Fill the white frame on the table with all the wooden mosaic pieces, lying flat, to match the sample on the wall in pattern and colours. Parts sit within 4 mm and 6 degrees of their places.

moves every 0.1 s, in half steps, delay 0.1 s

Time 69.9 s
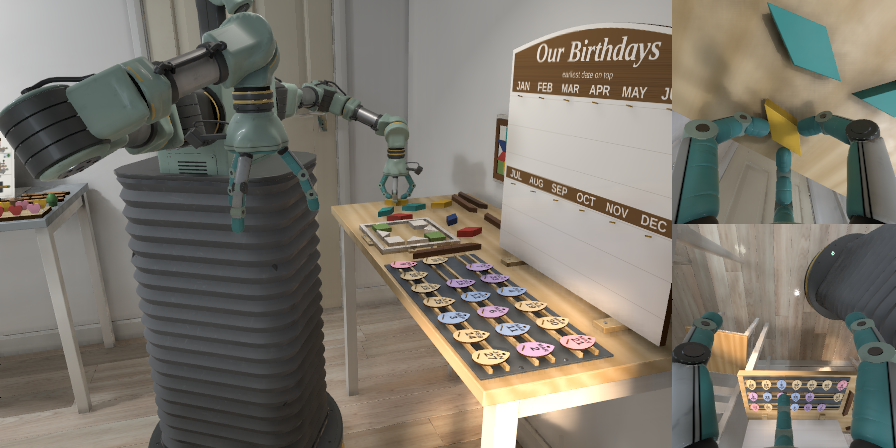C518 R468554435500600500528500596142t500418647i571541647m429541647e417518393 L546615658500600500481500402034t500525633i522487633m479488633e484527674

L500496500i496502498m502502498
L499488498i496503499m502502499
L499476496
L496456485t500496498
L491442467i498504498
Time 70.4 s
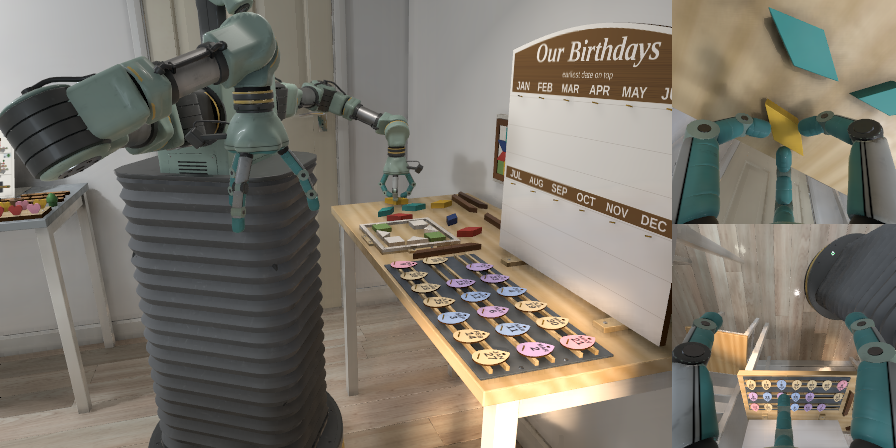C518 R468554435500600500528500596142t500418647i571541647m429541647e417518393 L547613658500600500481501402032t500525633i520487633m480488632e484526674

L488440433
L481450401500498500500m502502499
L479466377m502503499
L476480368
L475490364i497505497e560500475
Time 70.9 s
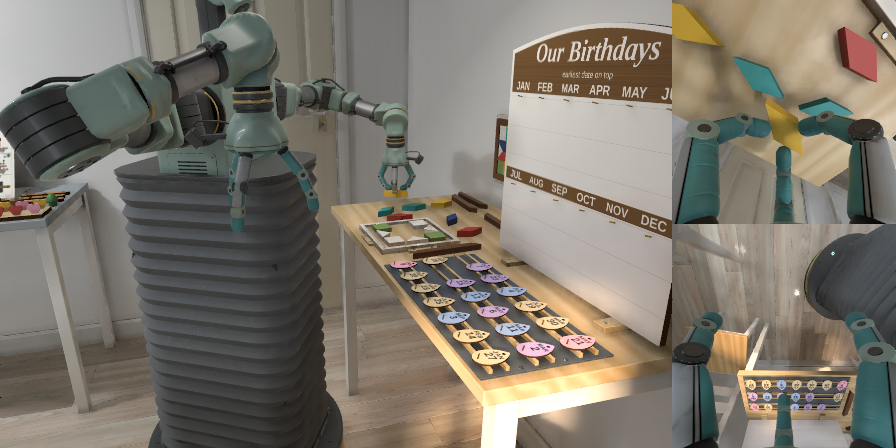C518 R468554435500600500528500596142t500418647i571541647m429541647e417518393 L544603640501600501482501402032t500525633i520487633m481488632e484525674

L475496364498498501500e570498468
L475496362e580496460
L475498364
L475496362
L475498364
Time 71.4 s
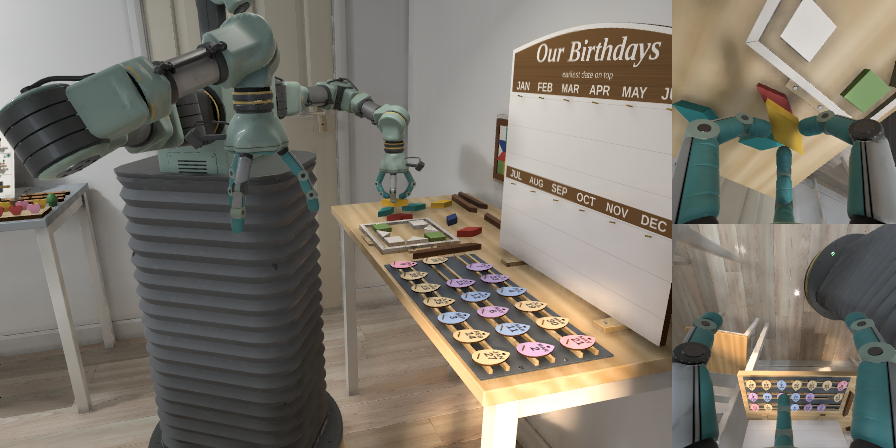C518 R468554435500600500528500596142t500418647i571541647m429541647e416517393 L539602610500600500483500402032t500526633i520488632m481489632e498525667

L478500365500498500500
L477506369
L480516387
L482526410i498505498m501503499
L489530443
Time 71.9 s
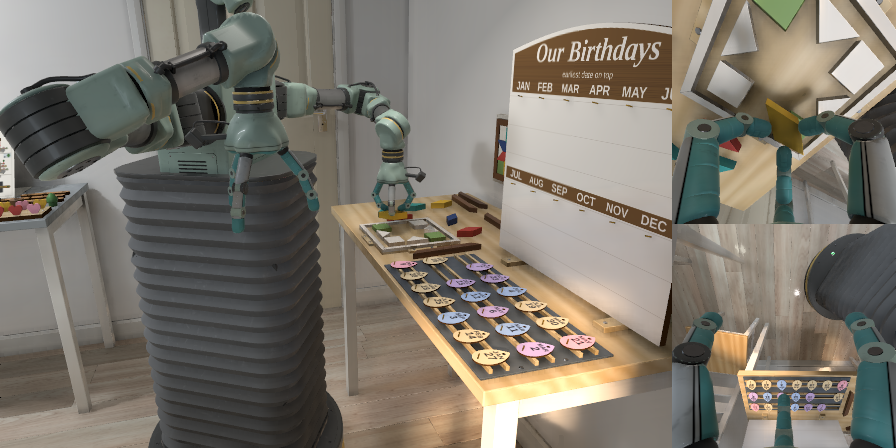C518 R468554435500600500528500596142t500418647i571541647m429541647e416517393 L535604583500600501484501401032t500526633i520488632m481489632e519528651

L492528471498500501500
L497518490
hold
hold
hold
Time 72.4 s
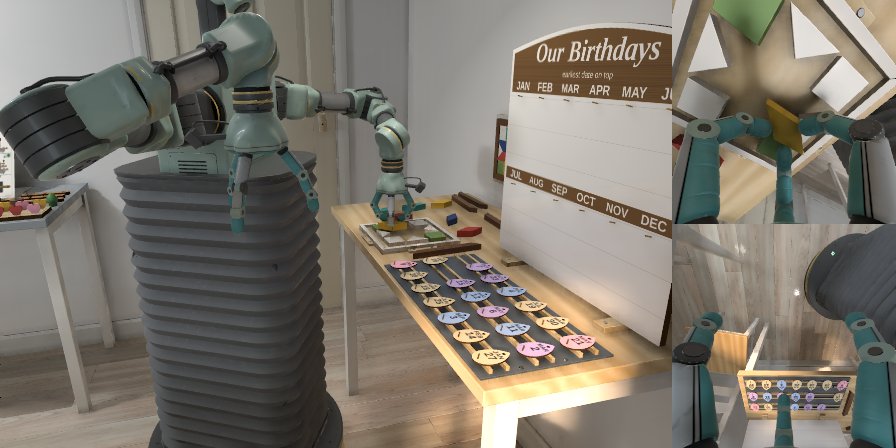C518 R468554435500600500528500596142t500418647i571541647m429541647e416517393 L534609577500600500484500401032t500526633i520488632m481489632e524532644

hold
hold
L499498502
L499498504
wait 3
L499498502498502499500
L497500503494502500500
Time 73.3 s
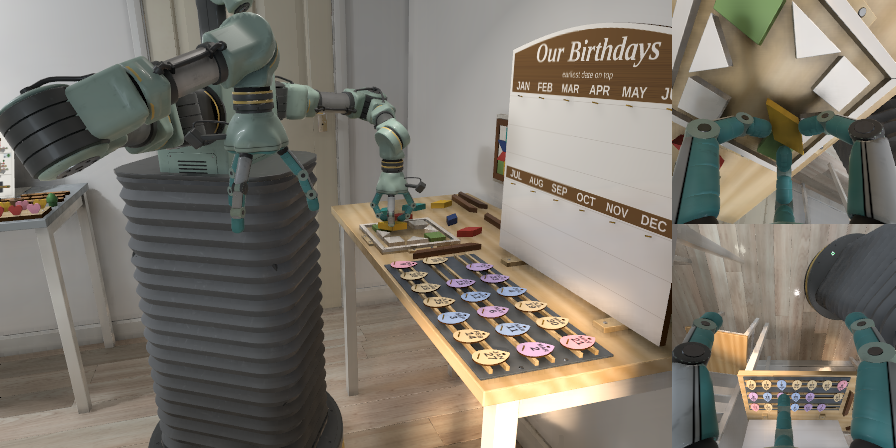C518 R468554435500600500528500596142t500418647i571541647m429541647e416517393 L535609577500600500483500401032t500526633i520488632m481489632e523532645

L497504503494504500500
L497510503494504502500
L498514501e499500504
L498516501
L500514500498500499500
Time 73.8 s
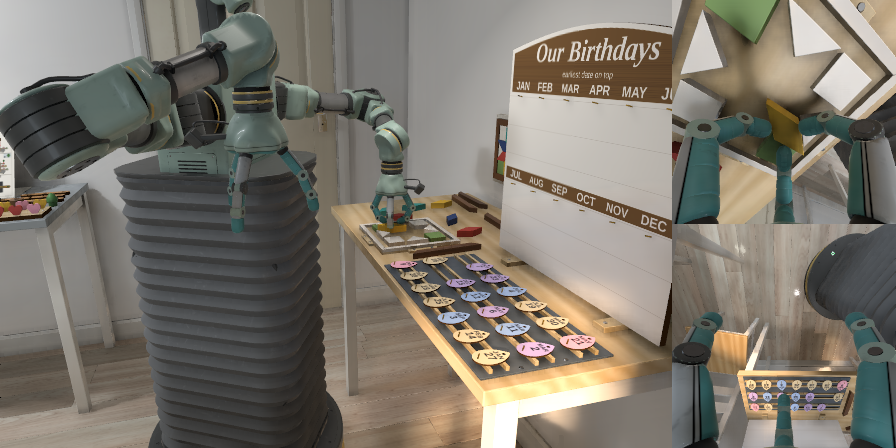C518 R468554435500600500528500596142t500418647i571541647m429541647e416517393 L534611578499600496481496402032t500526633i520488632m481489632e522533646

L498512501
L499508502
hold
hold
hold
L498498501t500497499i499502499m500501500
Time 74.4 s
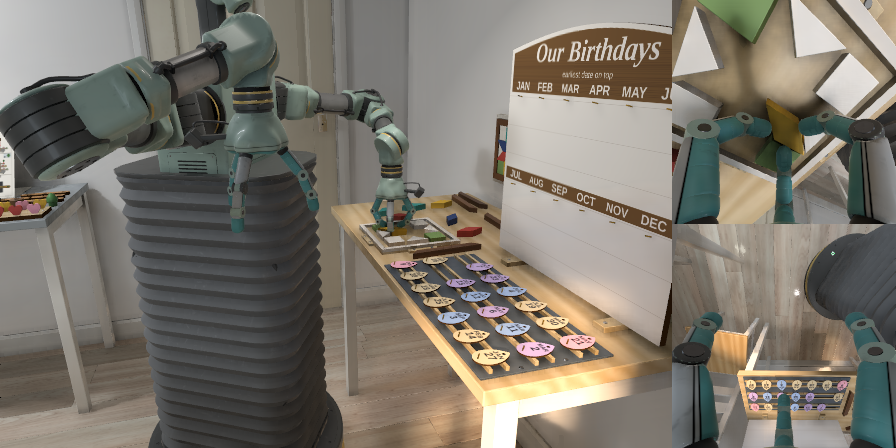C518 R468554435500600500528500596142t500418647i571541647m429541647e416517393 L534613578500600495481496402032t500526633i520488632m481489632e522534646

Lt500499500i499500500m501500500
Lt500502500i501499500m499499500
Lt500503500i503499500m497498500
Lt500505500i504498500m496498500
Lt500505500i506497500m493496500
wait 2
L498492501
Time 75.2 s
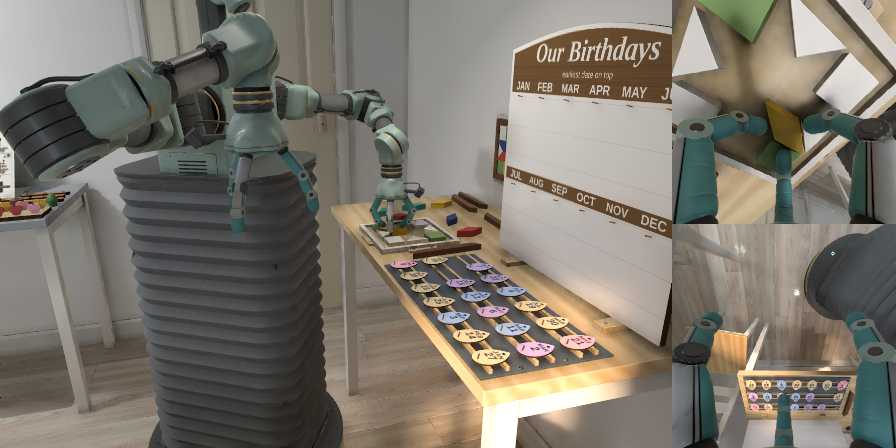C518 R468554435500600500528500596142t500418647i571541647m429541647e416517393 L534613578500600496481496402044t500532633i526485632m475485632e522534646

L498484501t500500499
L503470512
L510458528500498500500
L522456556502494499500
L531464585502488501500
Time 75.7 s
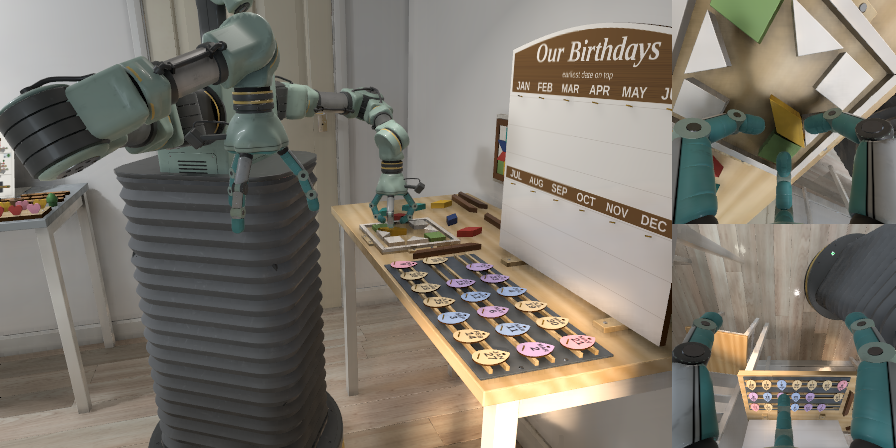C518 R468554435500600500528500596142t500418647i571541647m429541647e416517393 L535609579500600496481496402047t500532632i527484632m473484632e520532648

L542478609502484501500
L547488620502480501500
L549496626502478499500
L549498628504478499500
L549498628504478499500
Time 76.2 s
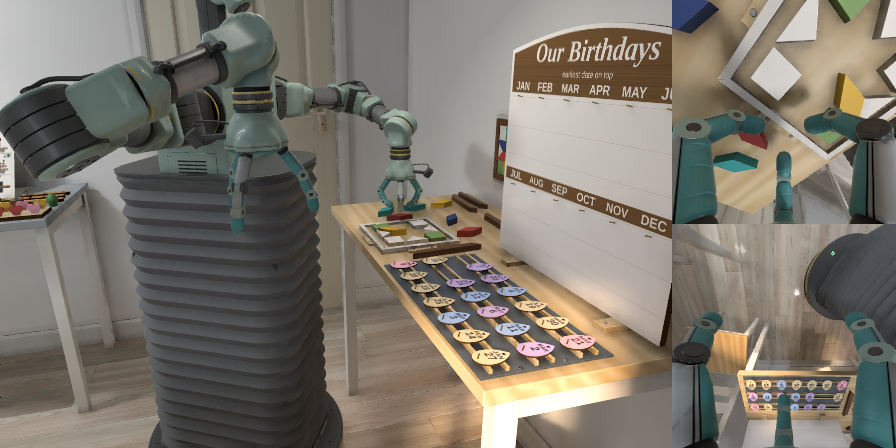C518 R468554435500600500528500596142t500418647i571541647m429541647e416517393 L544605601500600497493497400047t500532632i527484632m473484632e508527661

L547496626504478499500
L546500624502478499500
L546506622502480499500
L543518611502482499500
L535530592504486499500
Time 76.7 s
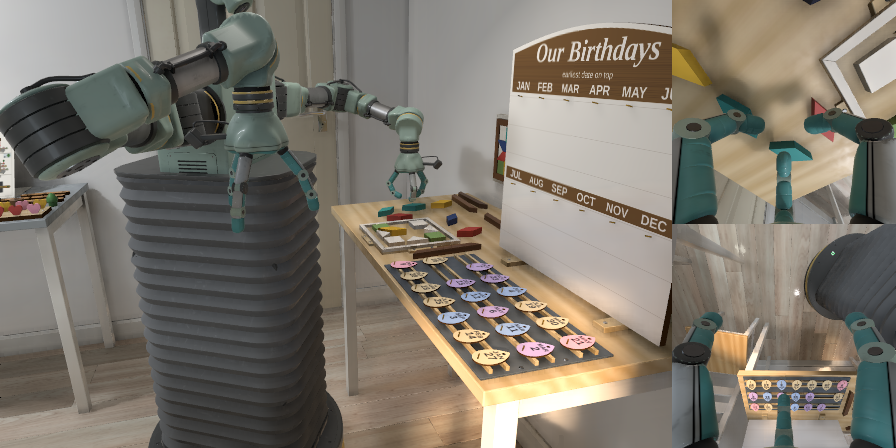C518 R468554435500600500528500596142t500418647i571541647m429541647e416517393 L554605628500600498509498400047t500532632i527484632m473484632e498527667

L524536564
L512534536
L504522515
L501510504
L498502501500500500500
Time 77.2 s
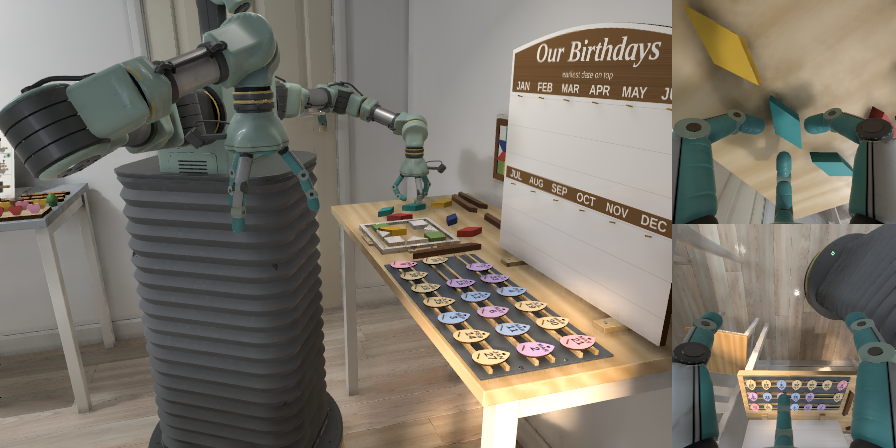C518 R468554435500600500528500596142t500418647i571541647m429541647e416517393 L559612642500600500515500401047t500532632i527484632m473484632e498528667

hold
hold
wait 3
L499496496
hold
hold
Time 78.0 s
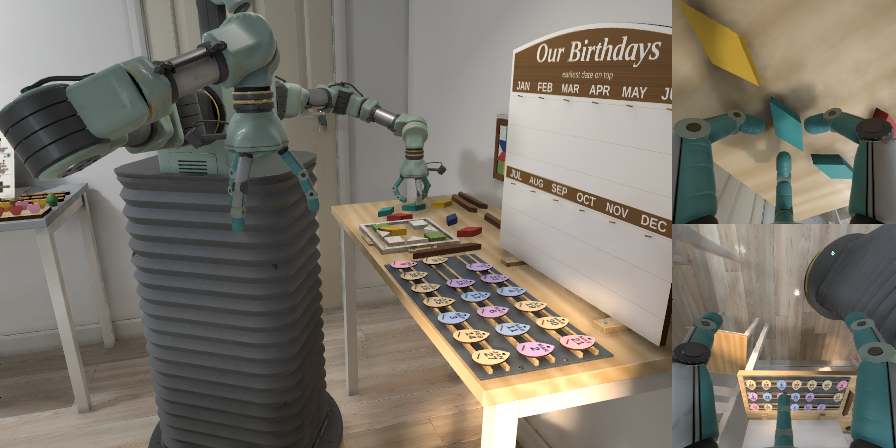C518 R468554435500600500528500596142t500418647i571541647m429541647e416517393 L559613642500600500515500401047t500532632i527484632m473484632e498528667

hold
L498504499t500496500i497502500m503502500
L496510499t500495500i496502500m504502500
L496512499i496502500
Lt500496500i496502500m504502500
L498500499t500495500i496502500m504502500
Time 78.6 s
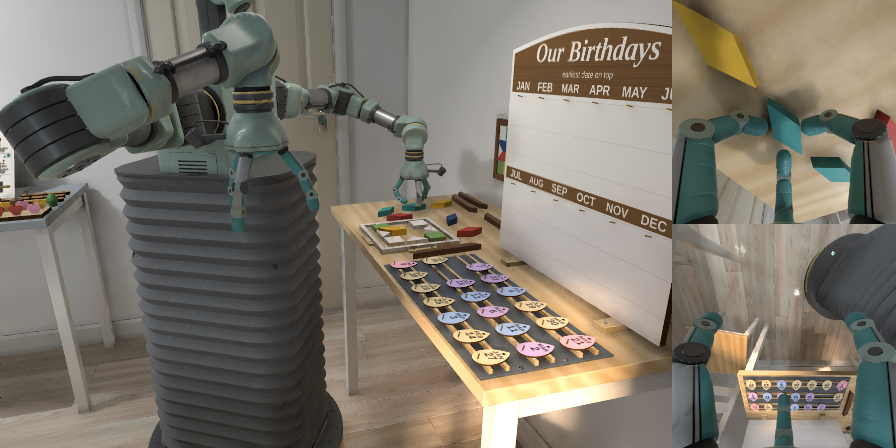C518 R468554435500600500528500596142t500418647i571541647m429541647e416517393 L559614641500600500515500401039t500528632i524486632m476486632e499529667

Li496502500m504502500
Li496502500m504502500
Lt500501500i498502499m501502499
Lt500499499i496504497m504503497
Lt500498498
